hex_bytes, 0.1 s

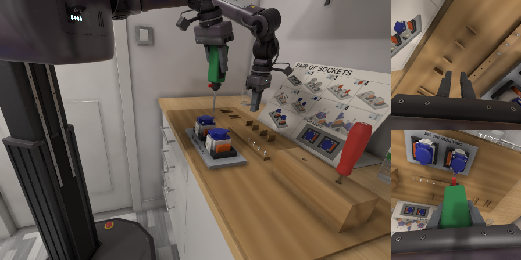R 73 62 623, 27 94 21, -61 0 79, 42. L 235 211 700, 0 100 0, -63 0 -78, 17. Base. Camera 317, 2 41 91, 100 -5 0

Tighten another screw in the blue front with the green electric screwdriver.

8197DE81E817808837B5A806801802800800800D87800800800
